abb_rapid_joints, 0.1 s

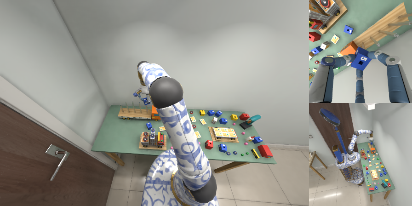R joints -41 35 -21 80 13 67 -5, 530 244 252, 1 0 -100, 92 40 1, 39, tips 0 -23 144, 27 13 146, -27 13 146. Torso joints 578. Base. Camera 18 156 800, 66 4 -75, 6 -100 0
MoveAbsJ [-41.5,35.1,-21.5,79.9,13.0,67.1,-4.8], vmax, fine, tool0;
g_MoveTo 39.4;
Set_thumb [0.0,-23.1,143.8];
Set_index [27.2,12.8,145.6];
Set_middle [-27.1,12.7,145.6];
Set_torso [578.1];
Set_base [0.0,0.0,0.0];

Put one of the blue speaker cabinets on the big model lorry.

MoveAbsJ [-42.7,37.3,-24.4,76.8,15.6,68.6,10.3], vmax, fine, tool0;
g_MoveTo 24.5;
Set_thumb [0.0,-20.5,142.8];
Set_index [9.5,9.0,139.6];
Set_middle [-9.4,9.7,139.6];
Set_base [0.0,0.1,0.0];
